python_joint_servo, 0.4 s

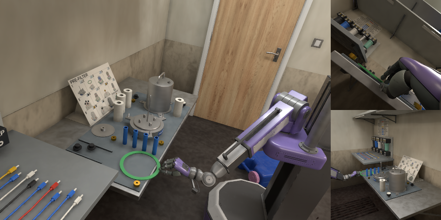R joints -45 56 117 -125 -59 137, 630 370 714, 87 0 -50, 50 0 87, 3, tips 16 38 122, 24 59 122, 6 53 123, -9 31 79, -19 32 71. Torso joints 549. Base. Camera 533 1252 1555, 13 -86 -49, -96 -22 14
arm.servo_j([-0.789, 0.985, 0.117, -2.182, -1.027, 2.383])
arm.gripper.move(0.003)
arm.move_thumb(0.016, 0.038, 0.122)
arm.move_index(0.024, 0.059, 0.122)
arm.move_middle(0.006, 0.053, 0.123)
arm.move_ring(-0.009, 0.031, 0.079)
arm.move_little(-0.019, 0.032, 0.071)
torso.move(0.549)
base.move(0.000, 0.000, 0.000)

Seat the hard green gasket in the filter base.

arm.gripper.move(0.000)
arm.move_thumb(0.015, 0.045, 0.121)
arm.move_index(0.024, 0.063, 0.122)
arm.move_middle(0.006, 0.050, 0.122)
arm.move_ring(-0.009, 0.031, 0.078)
arm.move_little(-0.018, 0.032, 0.071)
